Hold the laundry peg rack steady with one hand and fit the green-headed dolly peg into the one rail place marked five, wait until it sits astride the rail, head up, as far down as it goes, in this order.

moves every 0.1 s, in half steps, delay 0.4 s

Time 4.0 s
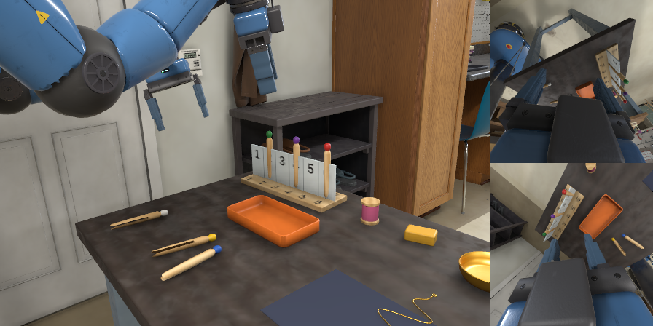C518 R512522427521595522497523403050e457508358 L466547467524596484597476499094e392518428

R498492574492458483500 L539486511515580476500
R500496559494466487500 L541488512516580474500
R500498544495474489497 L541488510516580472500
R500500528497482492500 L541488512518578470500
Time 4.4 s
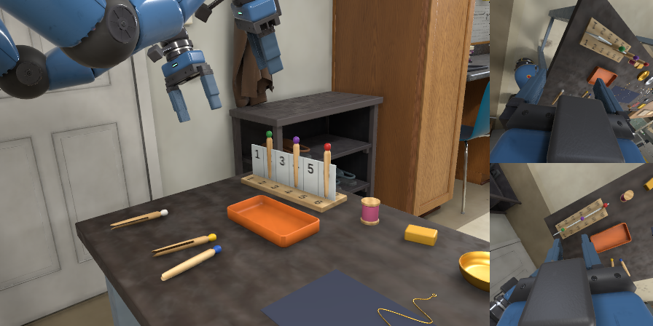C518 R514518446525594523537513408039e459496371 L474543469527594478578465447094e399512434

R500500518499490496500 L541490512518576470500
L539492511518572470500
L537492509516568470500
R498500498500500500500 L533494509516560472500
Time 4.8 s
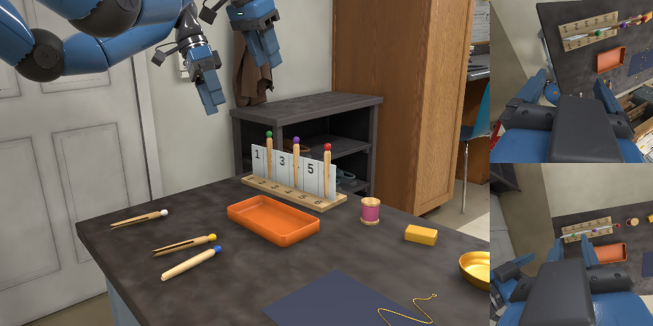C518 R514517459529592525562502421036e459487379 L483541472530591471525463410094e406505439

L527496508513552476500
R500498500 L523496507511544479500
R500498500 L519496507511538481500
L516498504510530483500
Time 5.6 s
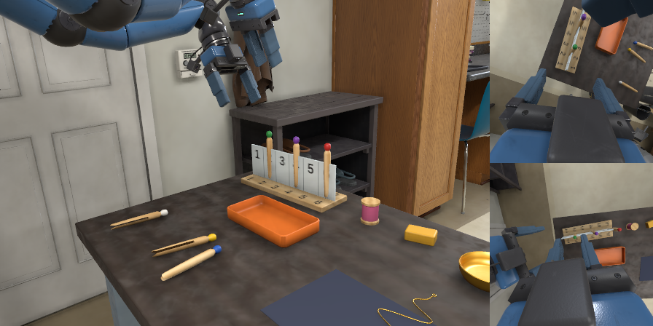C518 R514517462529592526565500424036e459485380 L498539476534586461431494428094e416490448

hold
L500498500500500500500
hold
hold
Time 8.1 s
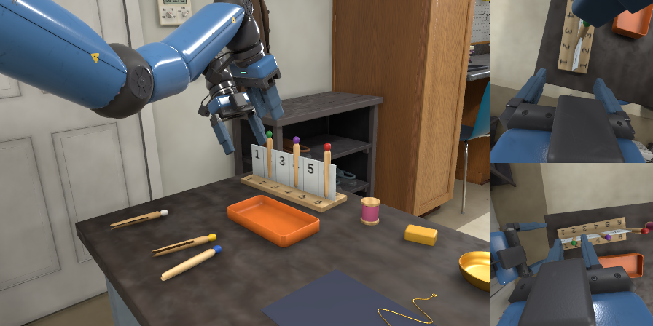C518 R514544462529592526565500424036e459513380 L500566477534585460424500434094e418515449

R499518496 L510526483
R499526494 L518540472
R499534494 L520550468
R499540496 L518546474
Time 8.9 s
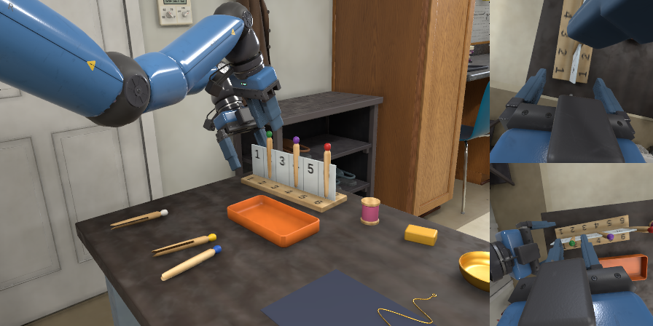C518 R513550461529592526565500424036e458516378 L503574471534585460424500435094e420514447

R500514500 L500502500
R500506498
hold
R498500500500498500464
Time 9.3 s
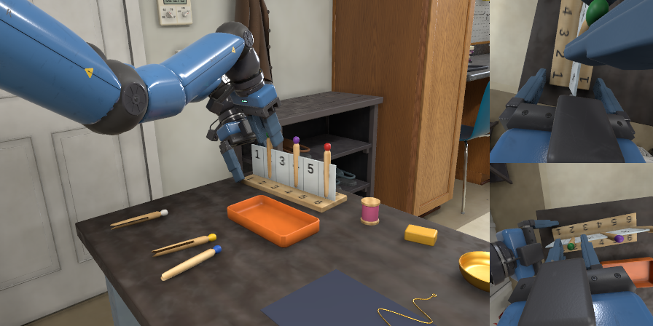C518 R513559461529592525565500424036e457518377 L505581469534585460424500435094e422512446

hold
hold
R500500500
hold
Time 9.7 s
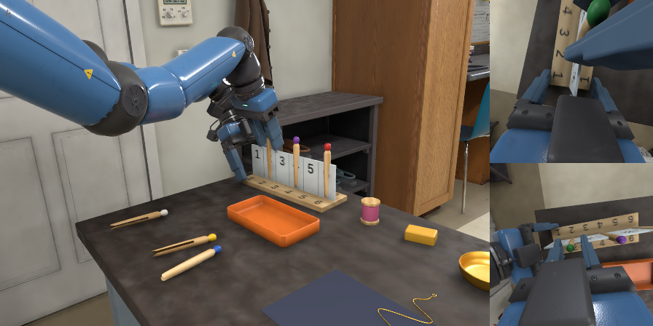C518 R513561461529592526565500424036e457518377 L505581469534585460424500435080e422511447

hold
hold
hold
R500492500
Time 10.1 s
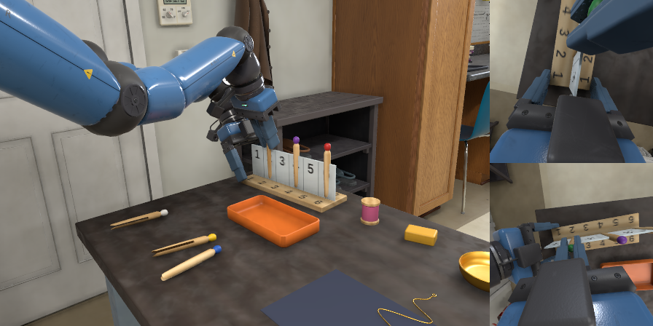C518 R513561461529592526566500425012e457518377 L505581469534585460424500435079e422511447

R500478500
R500452500
R500432500
R500418500
R502412498
R507414491
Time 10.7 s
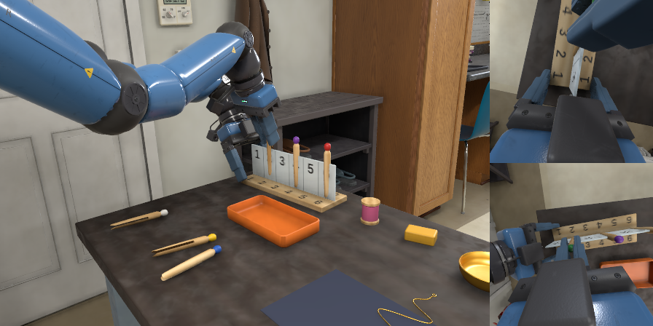C518 R513559461529592526566500425012e457518377 L505581469534585460424500435079e422511447

R515422482
R531444464
R548468444
R560488431
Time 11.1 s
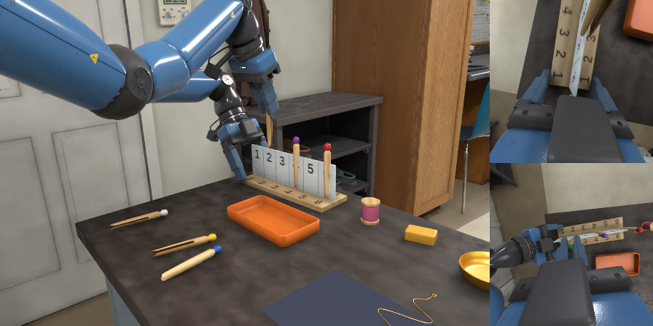C518 R514539460529592526566500425012e459514380 L505581469534585460424500435079e422511447

R562500428 L500500498
R553518439
R541532453
R524542473
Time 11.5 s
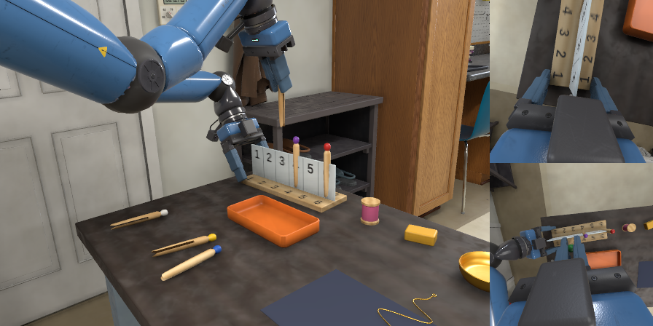C518 R521529451529592526566500425012e464511378 L505581469534585460424500435079e422511447

R510546489
R503540496
R500528498
R500514500
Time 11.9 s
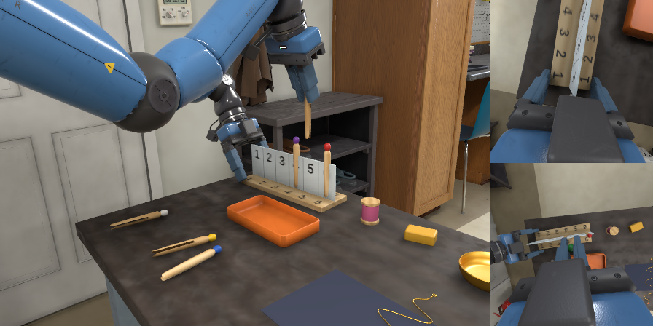C518 R531533440529592526566501425012e469516370 L505581469534585460424500435079e422512447

hold
hold
R498500500
hold
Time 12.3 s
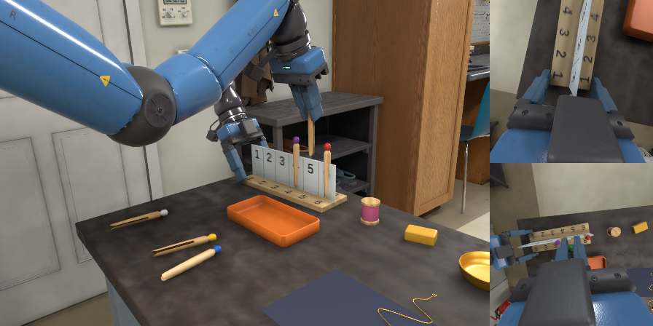C518 R533541438529592526566500425012e468520368 L505581469534585460424500435079e422512446

R500500500
hold
R500500500
R500504500
R498508500
R498512500
R500516500
R500520500
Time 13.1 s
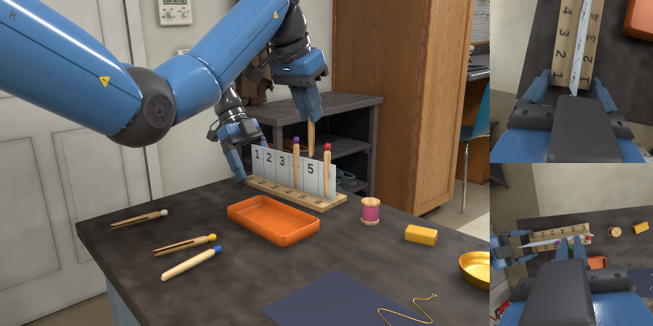C518 R533542438529592526566500425012e468520368 L505581469534585460424500435079e422512446

R500532500
R500542500
R500546500
R500548498
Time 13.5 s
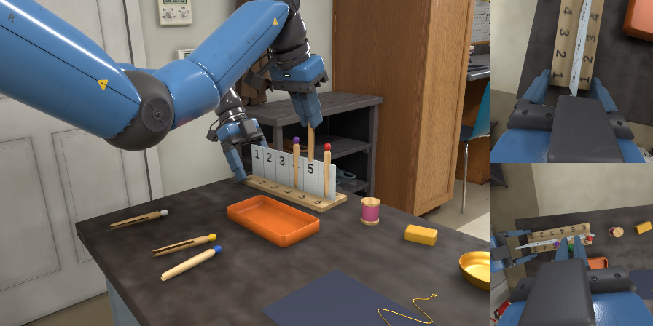C518 R533544438529592526566500425012e468521367 L505581469534585460424500435079e422512446

R500542498
R500532500
R498520500
R498514500
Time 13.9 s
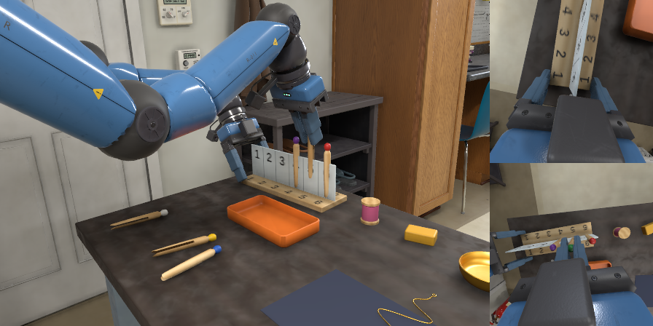C518 R533554438529592526566500425012e466524366 L505581469534585460424500435079e422512446

hold
hold
hold
R500502500
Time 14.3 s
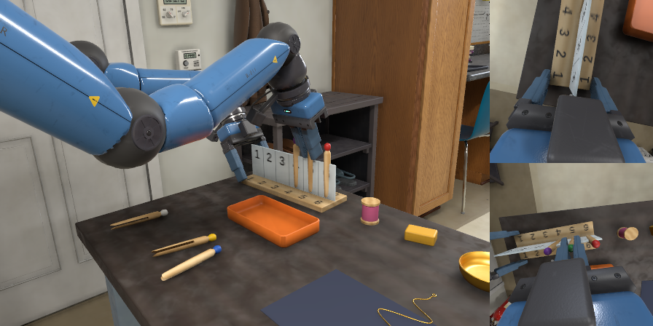C518 R533561438529592526566500425012e465526364 L505581469534585460424500435079e422512446

R500500500500500500514
R500500500500500500512
hold
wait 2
R500498500
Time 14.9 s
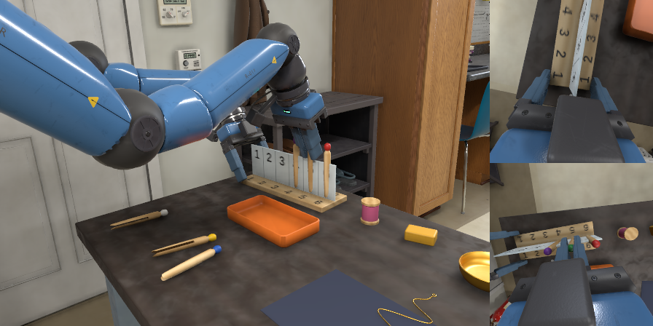C518 R533561438530592526566500425012e465526364 L505581469534585460424500434079e422512446

hold
R500492500
R500484500
R500470500
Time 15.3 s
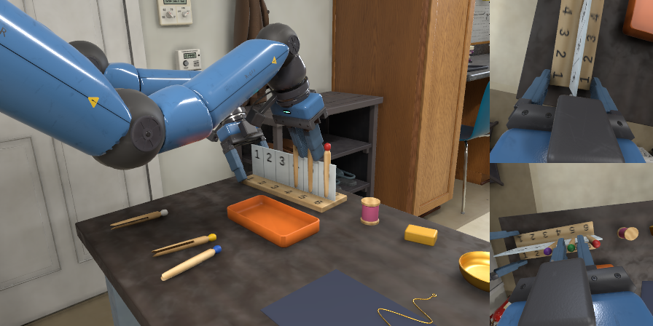C518 R533561438529592526566500425024e465526364 L505581469534585460424500435079e422512446

R500456498 L500500500500500500514
R501446494
R501442490
R501450478
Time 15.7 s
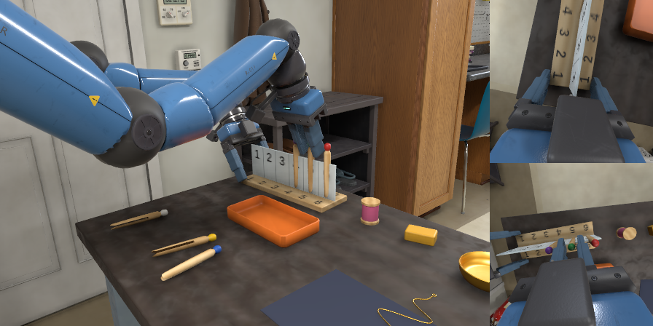C518 R533558438529592526566500425024e465526364 L505581469534585460424500435079e422512446

R503460464
R504466456
R504470456
R501478466 L495490503
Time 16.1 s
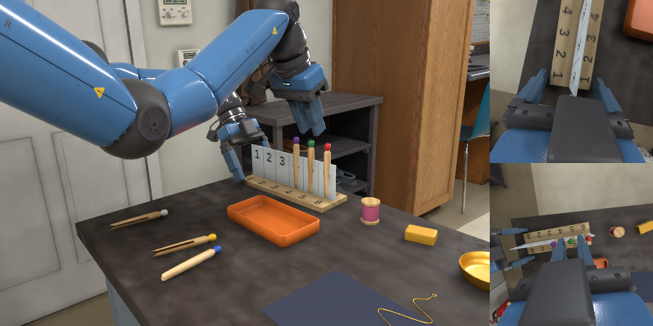C518 R533546437530592526566500425024e467523366 L505581469534585460424500435093e422512447

R501486478 L490482511
R499492490 L481468520
L474454529
L467444536
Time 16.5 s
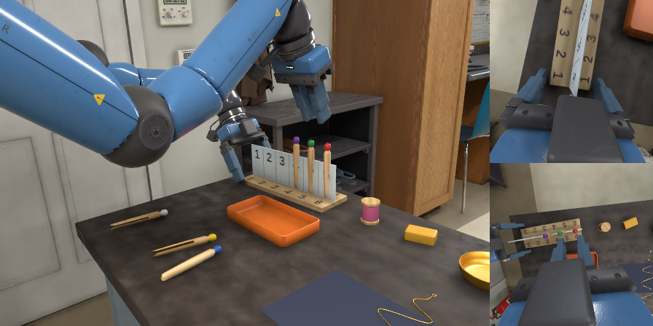C518 R533539428530592526566500425024e468525363 L505581469534585460424500435093e422511447

L467440538
L472454530
L481468520
L491484509
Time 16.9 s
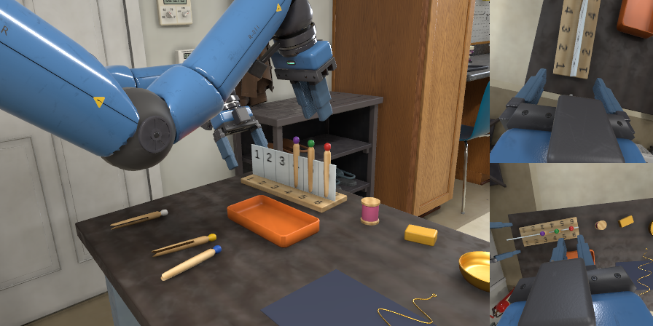C518 R533538426529592526566500425024e468525361 L500573474535585460424500434093e418516447

hold
L500500500
hold
hold
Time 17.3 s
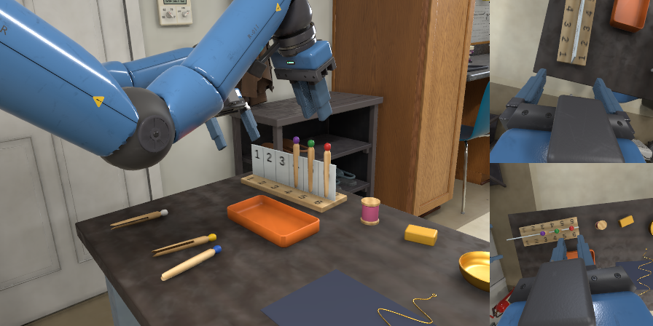C518 R533538426529592526566500425024e468525362 L495564480534585460424500434093e415517450

hold
hold
hold
hold
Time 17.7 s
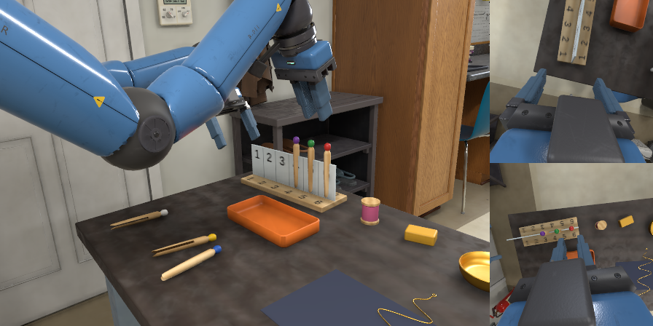C518 R533538426529592526566500425024e468525362 L495564480534585460424500435093e415516450

hold
hold
hold
hold
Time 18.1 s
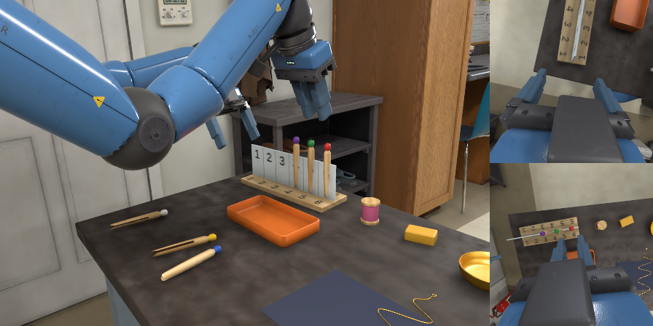C518 R533538426529592526566500425024e468525362 L495564480534585460424500435093e415516450

hold
hold
hold
hold
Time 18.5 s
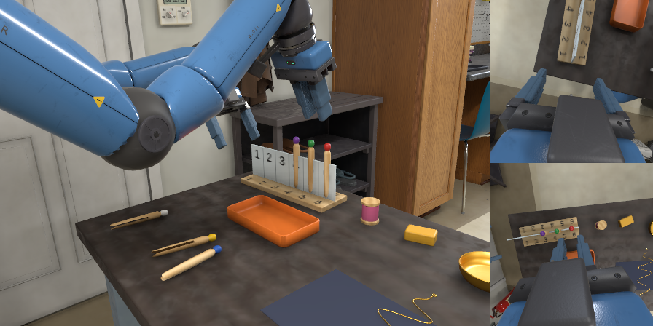C518 R533538426529592526566500425024e468525362 L495564480534585460424500435093e415516450

done
